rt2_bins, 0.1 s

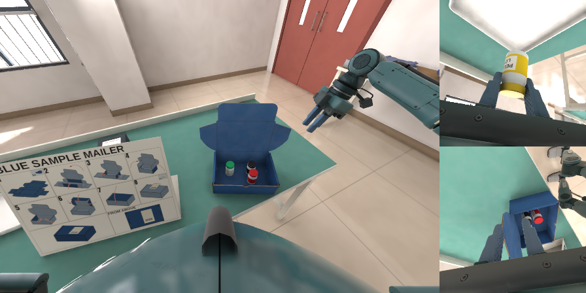R 533 -315 236, -2 33 -94, -100 3 3, 30. L 318 830 146, 32 53 -79, -86 51 0, 35. Base. Head 0 46. Camera 110 0 566, 70 0 -72, 0 -100 0

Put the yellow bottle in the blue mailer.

0 128 128 128 128 128 128 185 124 112 143 126 130 123 205 128 128 128 128 128
